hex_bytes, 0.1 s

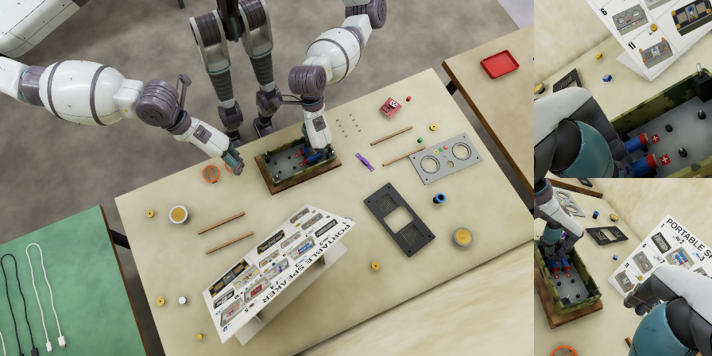R -152 994 396, 0 100 1, 86 1 -51, 119, tips 21 -14 152, 30 130 154, 6 130 155. L 132 1138 478, -2 100 4, -48 -5 88, 0, tips 21 -51 153, 25 -65 155, 8 -54 88. Base. Camera 1185, -1 95 31, 100 1 0

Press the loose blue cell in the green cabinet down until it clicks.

8008008008008008000008008008008008008008008008008027FC7C7800800800FFF800800800800800800800800800800800800
